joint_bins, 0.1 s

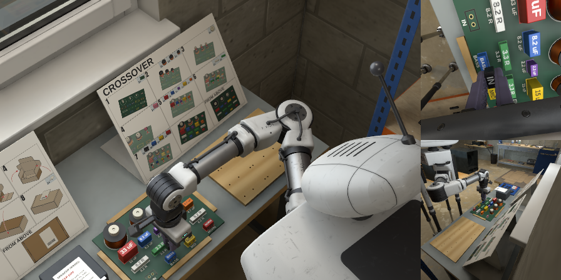R joints 42 95 -83 135 99 -92 -3, 543 144 826, 0 -1 -100, 99 12 0, 13. Torso joints 518. Base. Camera -130 546 2180, 50 -39 -77, -61 -79 0

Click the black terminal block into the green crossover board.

116 129 126 125 127 130 136 0 128 128 128 128
